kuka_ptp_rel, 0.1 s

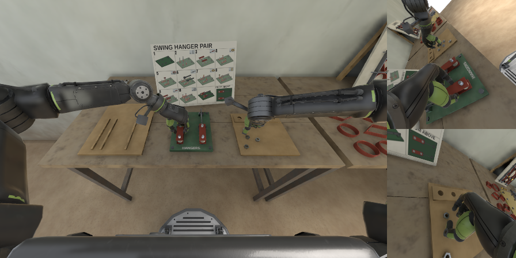R joints 112 45 -126 120 58 -79 115, 472 -241 20, -1 0 -100, 82 -58 -1, 15, tips 17 25 106, 17 68 107, 7 43 75, -10 40 66, -22 39 59. L joints 98 40 -105 103 116 -45 -39, 443 54 39, 3 -3 -100, -2 100 -3, 14, tips 15 -25 124, 15 -63 125, 7 -45 63, -10 -43 56, -22 -42 51. Torso joints 329. Base. Head 0 50. Camera 99 0 463, 64 0 -77, 0 -100 0

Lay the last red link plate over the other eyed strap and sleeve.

R: GRIP(15.2)
L: GRIP(17.0)
L: SET_thumb({thumb_x -0.1, thumb_y 2.4, thumb_z -0.1})
L: SET_index({index_x -0.3, index_y -2.2, index_z 0.0})
